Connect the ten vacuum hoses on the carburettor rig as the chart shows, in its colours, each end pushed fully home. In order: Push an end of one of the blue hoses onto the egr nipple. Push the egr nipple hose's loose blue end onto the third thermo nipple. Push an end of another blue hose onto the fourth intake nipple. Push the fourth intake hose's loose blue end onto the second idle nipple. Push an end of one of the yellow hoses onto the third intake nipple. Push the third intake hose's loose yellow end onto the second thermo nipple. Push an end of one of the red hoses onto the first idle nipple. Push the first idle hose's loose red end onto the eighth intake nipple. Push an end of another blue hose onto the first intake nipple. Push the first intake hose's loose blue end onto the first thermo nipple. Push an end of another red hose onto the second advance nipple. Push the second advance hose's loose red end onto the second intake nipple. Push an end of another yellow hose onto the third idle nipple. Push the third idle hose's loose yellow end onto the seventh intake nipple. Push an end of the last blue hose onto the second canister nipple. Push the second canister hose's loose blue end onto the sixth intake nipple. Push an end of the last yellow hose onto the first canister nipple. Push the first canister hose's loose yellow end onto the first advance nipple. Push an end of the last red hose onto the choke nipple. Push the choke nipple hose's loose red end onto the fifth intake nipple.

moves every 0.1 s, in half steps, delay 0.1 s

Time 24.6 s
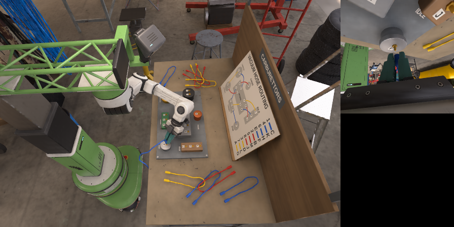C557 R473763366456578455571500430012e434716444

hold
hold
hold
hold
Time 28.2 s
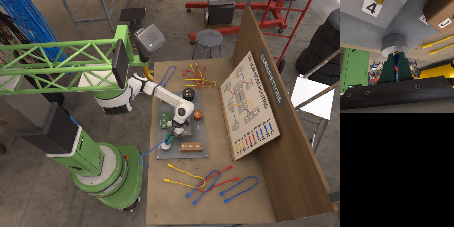C557 R473767367454576454571500429012e433717443

hold
hold
hold
hold
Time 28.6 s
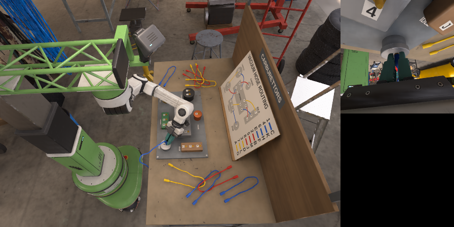C557 R473768367454576454571500429012e433718442

R503506495
R503498495
R503496495502498497500
hold
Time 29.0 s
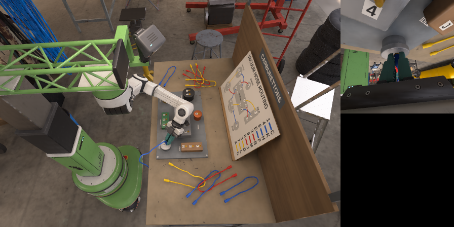C557 R472768367455577456571501429012e433718443

hold
hold
hold
hold
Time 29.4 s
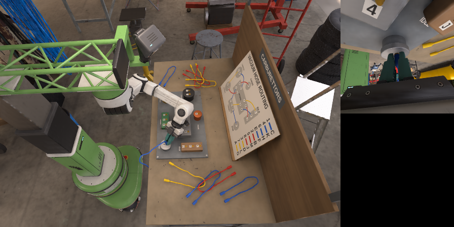C557 R472768367455578456571501429012e433717443

hold
hold
hold
hold
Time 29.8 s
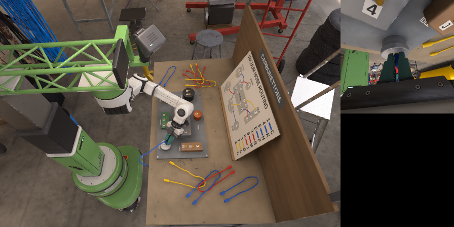C557 R472768367455578456571501429012e433717443

hold
hold
hold
hold
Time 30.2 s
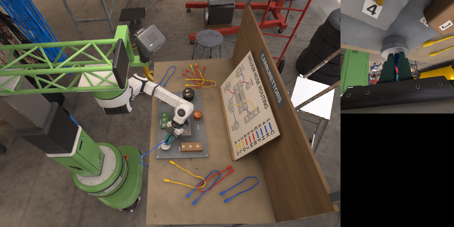C557 R472768367455578456571501429012e433717443

hold
hold
hold
hold
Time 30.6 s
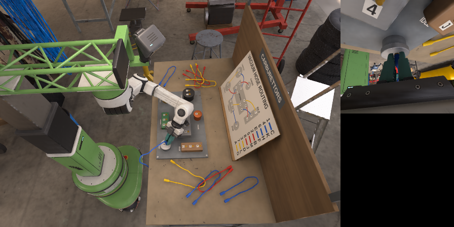C557 R472768367455578456571501429012e433717443

hold
hold
hold
hold
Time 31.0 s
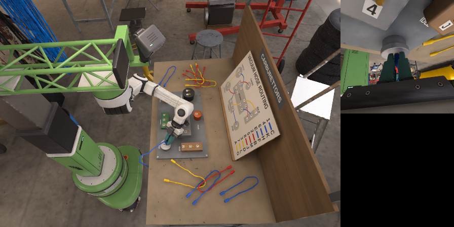C557 R472768367455578456571501429012e433717443

hold
hold
hold
hold
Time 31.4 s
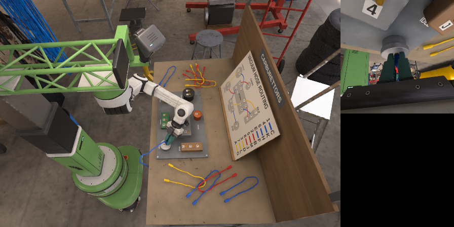C557 R472768367455578456571501429012e433717443

hold
hold
hold
hold
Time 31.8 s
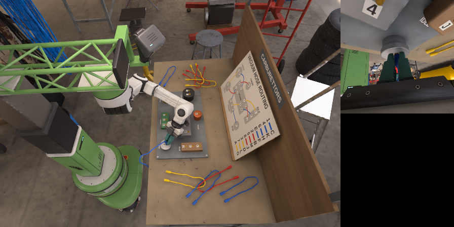C557 R472768367455578456571501429012e433717443

hold
hold
hold
hold
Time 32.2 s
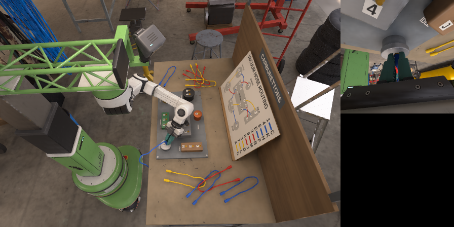C557 R472768367455578456571501429012e433717443

hold
hold
R500500500500500500500
hold
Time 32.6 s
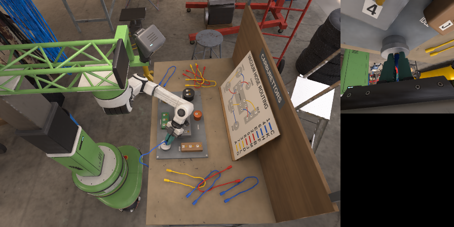C557 R472768367455578456571501429012e433717443

hold
hold
hold
hold
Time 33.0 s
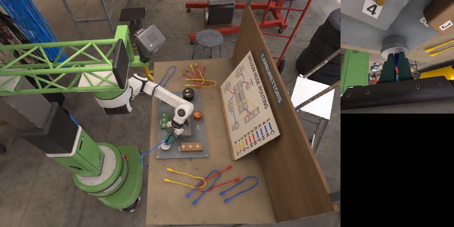C557 R472768367455578456571501429012e434717443

hold
hold
R500500500500500500514
hold
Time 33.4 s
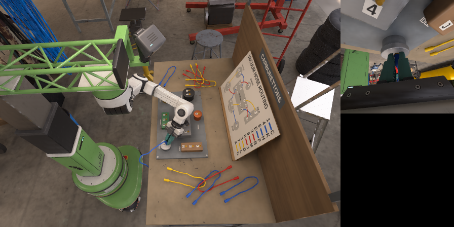C557 R472768367455578456571501429012e434717443

hold
hold
hold
hold
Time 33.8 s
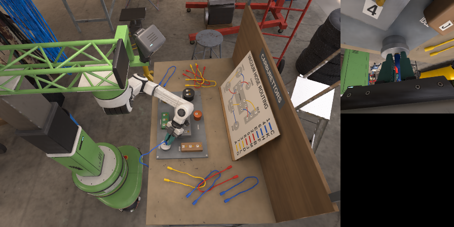C557 R473768367455578456571501429025e434717443

R500498500
R504482505
R514460511
R523438517501498498500
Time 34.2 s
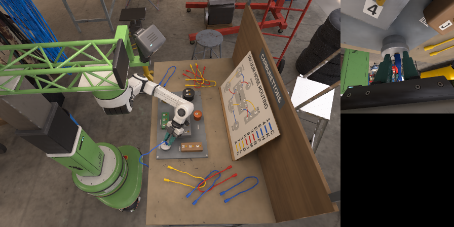C557 R473767367455578456571501429026e434717443

R527422517505496496500
R529410514511494493500
R533404511519492488500
R532402508520488487500
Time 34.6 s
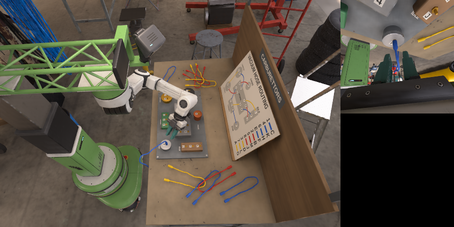C557 R478751371459581458573502431026e439710447

R534402507521488485500
R538402507521488485500e563424520
R545404507519486484500e564390526
R557412507519486484500e564380521
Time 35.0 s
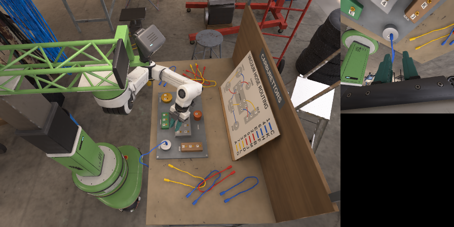C557 R486730372471591469578504438026e451697451

R571422507519486484500e567394506
R587442507517488485500
R596464508514488485500e562458480
R595482510512490489500e554486477
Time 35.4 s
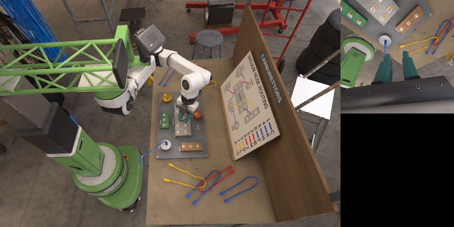C557 R501714374485597480584502446026e465675453

R586494509507494493500e545508476
R571500507
R558504505
R537502502501500498500
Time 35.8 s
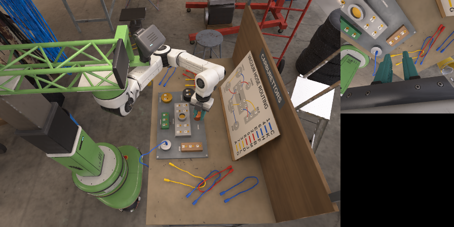C557 R519712376491598484587500451026e475674448

hold
hold
hold
hold
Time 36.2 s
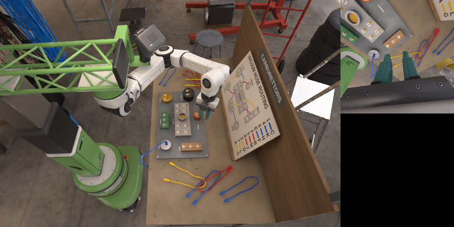C557 R524712376492598485587500451026e478674446

hold
hold
R500500500
hold
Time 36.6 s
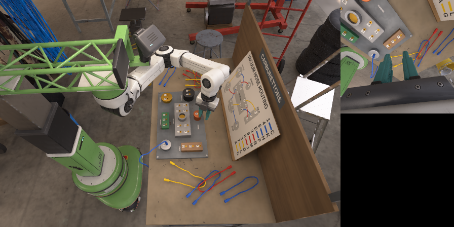C557 R523712376492598485587500451026e477674447

hold
hold
hold
hold
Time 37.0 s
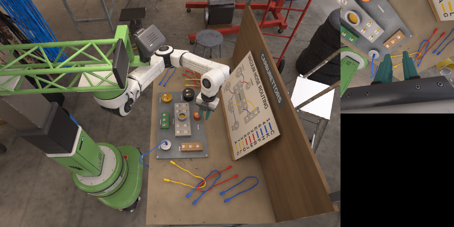C557 R524712376492598485587500451026e477674447

hold
hold
hold
hold
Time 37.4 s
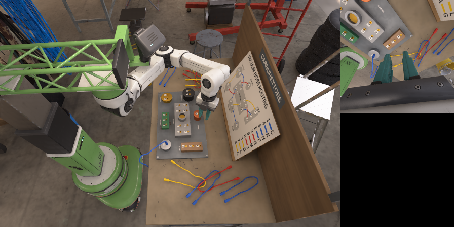C557 R524712376492598485587500451026e477674447

hold
hold
hold
hold
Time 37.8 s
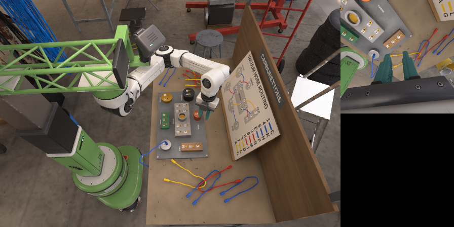C557 R524712376492598485587500451026e477674447

hold
hold
hold
hold
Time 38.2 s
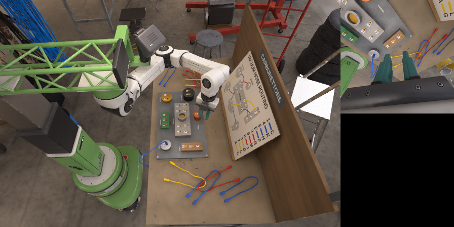C557 R524712376492598485587500451026e477674447

hold
hold
hold
hold
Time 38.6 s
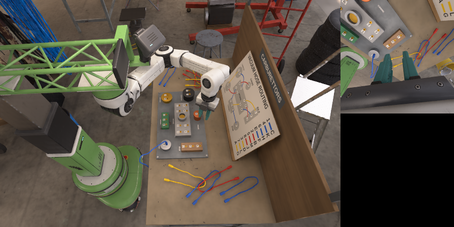C557 R524712376492598485587500451026e477674447

hold
hold
hold
hold
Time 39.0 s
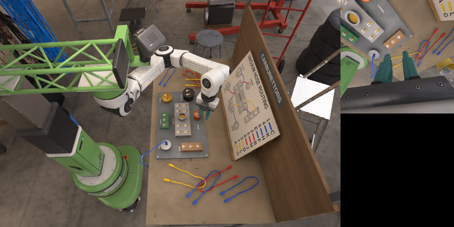C557 R524712376492598485587500451026e477674447

hold
hold
hold
hold
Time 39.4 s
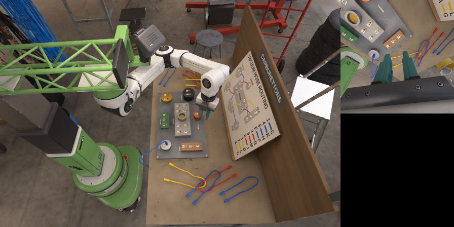C557 R524712376492598485587500451026e477674447

hold
hold
hold
hold
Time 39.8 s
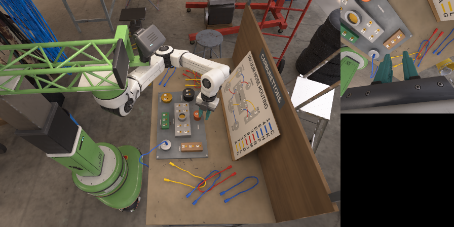C557 R524712376492598485587500451026e477674447

hold
hold
hold
hold
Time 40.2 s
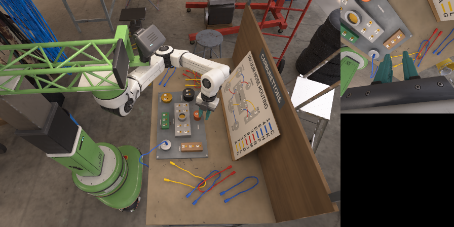C557 R524712376492598485587500451026e477674447

hold
hold
hold
hold
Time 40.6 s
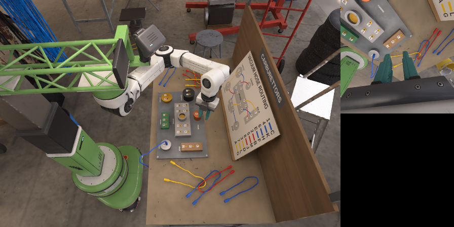C557 R524712376492598485587500451026e477674447

hold
hold
hold
hold
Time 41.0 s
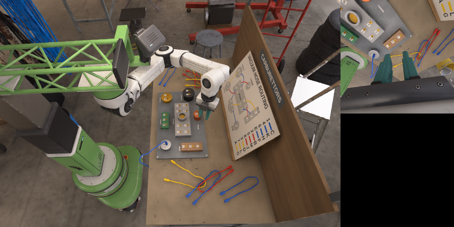C557 R524712376492598485587500451026e477674447

hold
hold
hold
hold
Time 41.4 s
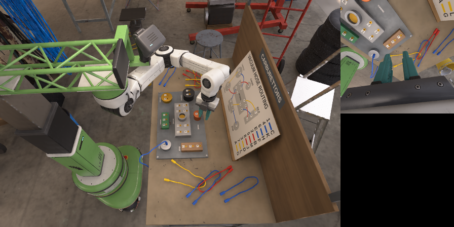C557 R524712376492598485587500451026e477674447

hold
hold
hold
hold
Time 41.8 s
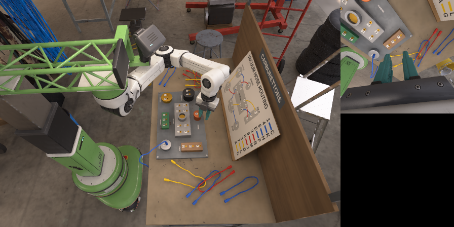C557 R524712376492598485587500451026e477674447

hold
hold
hold
hold
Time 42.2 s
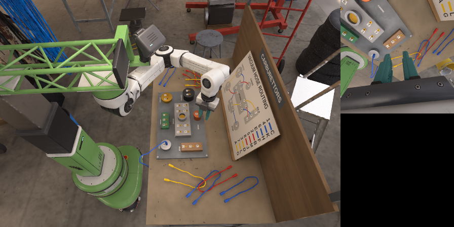C557 R524712376492598485587500451026e477674447

hold
hold
hold
hold
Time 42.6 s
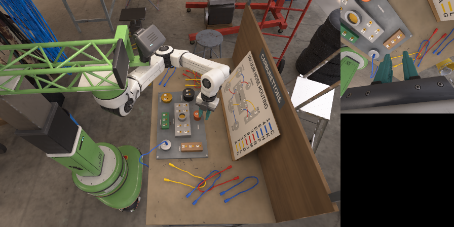C557 R524712376492598485587500451026e477674447

hold
hold
hold
hold
